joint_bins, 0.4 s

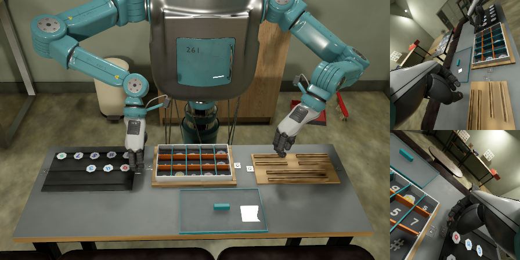R joints 101 49 -114 121 38 -69 96, 509 -206 49, 2 0 -100, 99 -13 2, 9, tips 16 35 123, 24 57 124, 6 62 125. L joints 60 48 -42 106 73 -74 -7, 528 202 118, 0 0 -100, -64 77 0, 12, tips 13 -33 124, 21 -61 125, 4 -61 125. Torso joints 255. Base. Camera 1209 -75 784, -75 3 -66, 3 100 1

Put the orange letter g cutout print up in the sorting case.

116 61 147 98 144 86 163 0 128 128 128 128 128 128 128 128 128 128 128 128 128 128 128 128 34 128 128 128 128 128 128 128 128 128 128 128 128 128
